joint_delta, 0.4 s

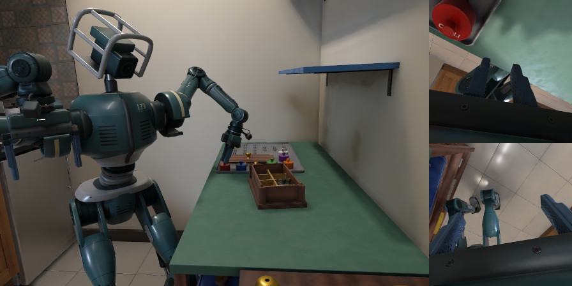R joints 114 62 -86 114 -68 108 -125, 373 -274 269, 0 0 -100, 0 -100 0, 110. L joints 51 138 -87 129 119 -68 -132, 92 443 79, -14 -35 -93, 93 -37 0, 31. Torso joints 313. Base. Camera 1085 -351 443, -78 58 -22, 61 79 -5

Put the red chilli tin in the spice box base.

L499499502501498499500500 B459541500
